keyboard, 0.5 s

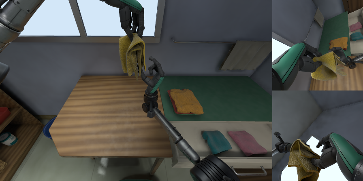R 38 226 384, -59 -76 28, 80 -59 9, 23, tips 15 20 124, 15 73 125, 6 44 74, -10 40 66, -22 39 59. L -9 134 390, 8 100 4, -84 9 -53, 0, tips 15 -44 123, 28 -56 126, 3 -58 126, -12 -51 122, -28 -52 109. Base. Head 0 41. Camera 1376, 0 70 71, 100 0 0

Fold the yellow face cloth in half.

R> a3 r13 w2 x1 index 0 -1 0
